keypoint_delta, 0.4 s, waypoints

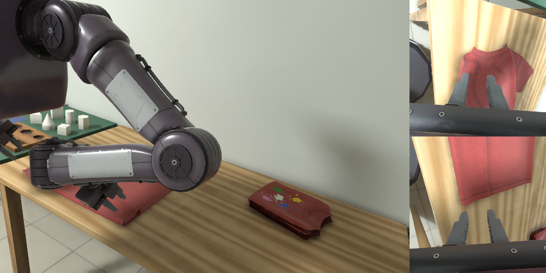R -182 486 684, 29 82 50, 40 -58 71, 29. L -572 486 901, 28 82 50, 40 -58 71, 28. Base. Camera 581, 4 37 93, 99 -12 0

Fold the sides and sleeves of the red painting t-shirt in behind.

R500498500500499501500499501 L500498500501497503498503496
